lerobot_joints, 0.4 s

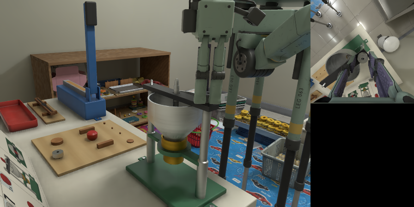R joints -64 120 83 81 61 101 -158, 732 165 1040, 0 0 -100, 68 73 0, 34. Torso joints 602. Camera 1096 428 1158, -64 -70 -31, -74 67 1
{"j1.pos": -63.9, "j2.pos": 119.7, "j3.pos": 83.0, "j4.pos": 80.7, "j5.pos": 61.3, "j6.pos": 100.7, "j7.pos": -158.3, "grip.pos": 29, "t1.pos": 602.2}

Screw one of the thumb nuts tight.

{"j1.pos": -63.7, "j2.pos": 118.2, "j3.pos": 81.3, "j4.pos": 80.7, "j5.pos": 63.0, "j6.pos": 102.1, "j7.pos": -144.2, "grip.pos": 10, "t1.pos": 602.2}
